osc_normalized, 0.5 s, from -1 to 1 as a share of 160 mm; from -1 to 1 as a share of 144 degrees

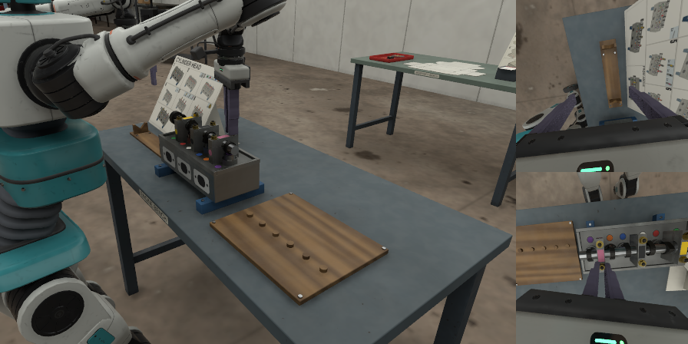R 446 -159 178, 0 0 -100, 38 93 0, 12. L 443 324 215, 0 0 -100, 99 -15 0, 128. Base. Camera -178 -865 504, 65 63 -43, 70 -71 1

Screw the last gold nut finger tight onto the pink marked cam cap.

[0.000, 0.002, -0.001, 0.001, -0.001, -0.440, 0.89, 0.000, 0.000, 0.000, 0.000, 0.000, 0.000, -1.00, 0.000, 0.000, 0.000]
